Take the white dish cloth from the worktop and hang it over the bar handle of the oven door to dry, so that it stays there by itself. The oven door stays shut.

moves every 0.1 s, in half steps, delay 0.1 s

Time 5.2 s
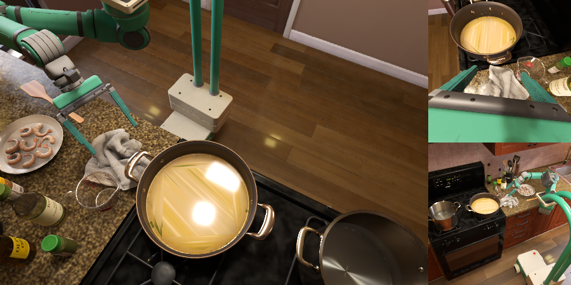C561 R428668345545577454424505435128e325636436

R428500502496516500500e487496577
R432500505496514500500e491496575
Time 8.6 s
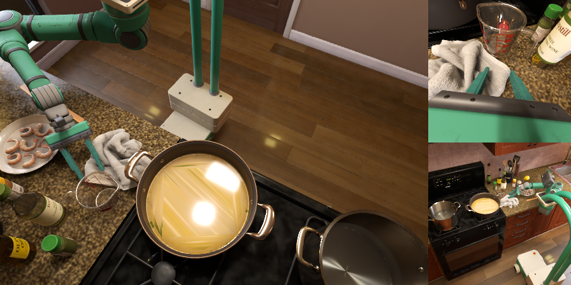C561 R400711332537568437413500450060e317662456

hold
hold
hold
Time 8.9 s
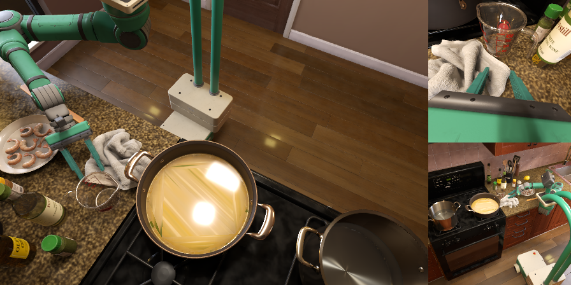C561 R400711332536568437413500450060e317662456

R500502500
R500506500
R500508500
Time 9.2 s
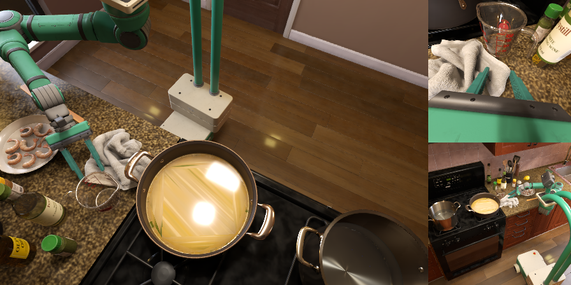C561 R400711332536568437413500450060e317662456

R500508500
R500508500
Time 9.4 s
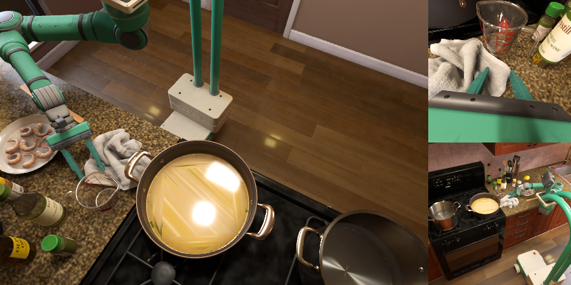C561 R400712332537568437413500450060e317663456

R500510500
R500500500
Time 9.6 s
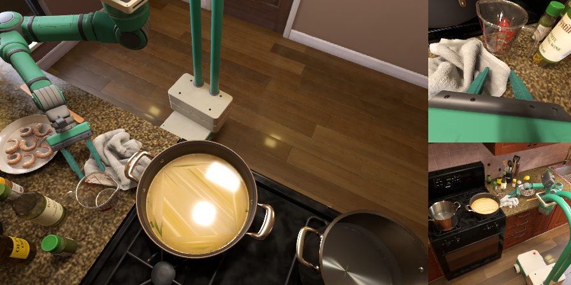C561 R400712332537568437413500450060e317663456

hold
hold
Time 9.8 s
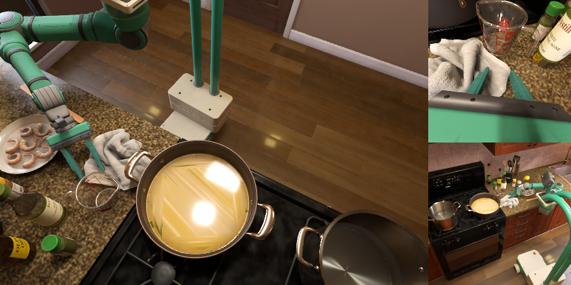C561 R400712332537568437413500450060e317664456

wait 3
R500500500500500500460
R500500500500500500490
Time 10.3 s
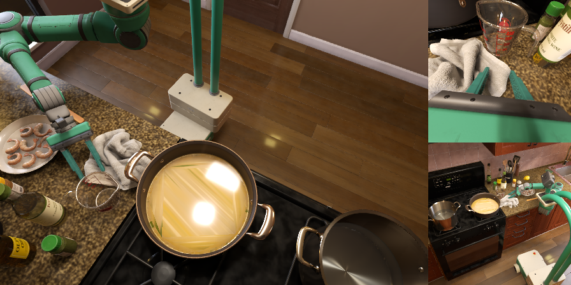C561 R400712332537568437413500450060e317663456

R499502498500500500490
R499502498500500500490
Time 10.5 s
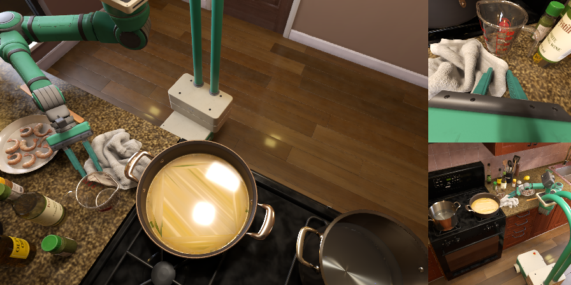C561 R400712333537568437413500450049e317663456

R500500500500500500490
R500500500501500502490
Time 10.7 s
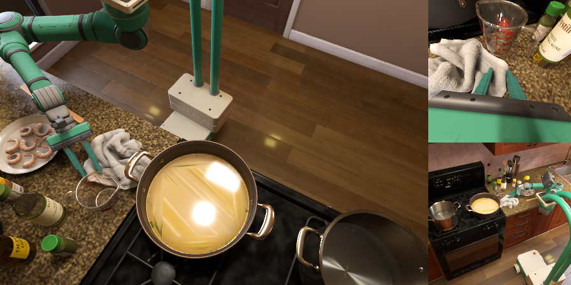C561 R400712332537568437413501450039e317664456

R500502500499500503490
R499502498498500501490
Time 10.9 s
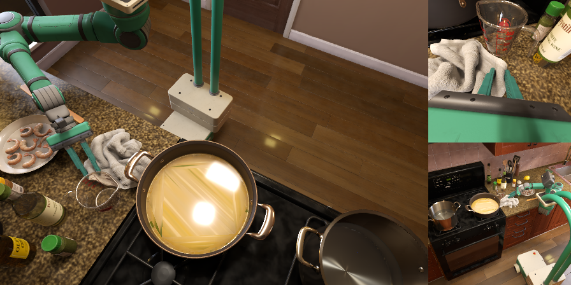C561 R400712333537568437413500450030e317663456

R499500498500500500490
R500500500500500500490
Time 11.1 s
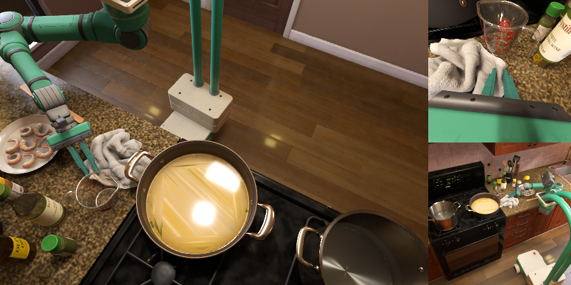C561 R400712332537568436413500450020e317664456

R500502500500500500491
R500502500500500500495
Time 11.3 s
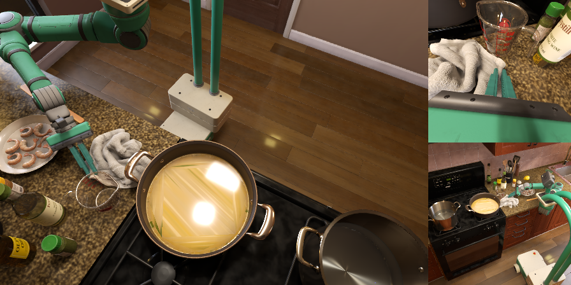C561 R400712332537568436413500450010e317664456

hold
hold
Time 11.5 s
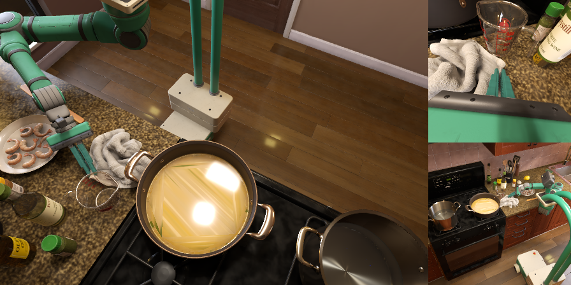C561 R400712332537568436413500450006e317664456

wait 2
R506482504
R511458510500496500500
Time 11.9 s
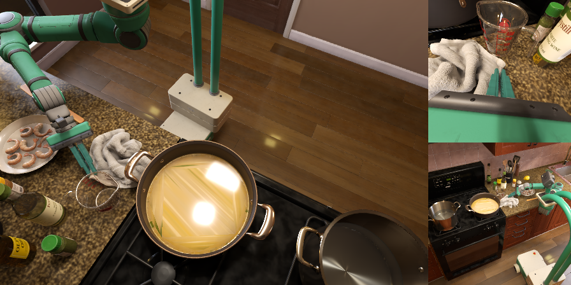C561 R400712332537568436413500450006e317664456

R518430516499494498500
R524412520497494497500
